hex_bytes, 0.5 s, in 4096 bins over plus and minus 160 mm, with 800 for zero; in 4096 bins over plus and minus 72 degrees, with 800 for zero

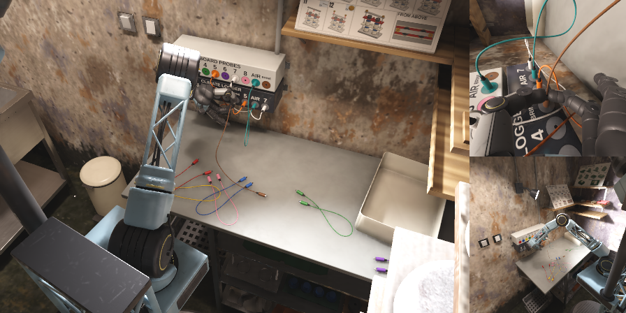R -19 1000 1273, 93 37 2, -37 92 15, 0, tips 0 -14 157, 30 95 176, 0 9 159, -30 95 176. Base. Camera 1239, -1 72 70, 100 2 0

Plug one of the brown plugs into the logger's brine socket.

8167FD7FD800800800D0880067C89C80095572D800A4190D800973712805800800
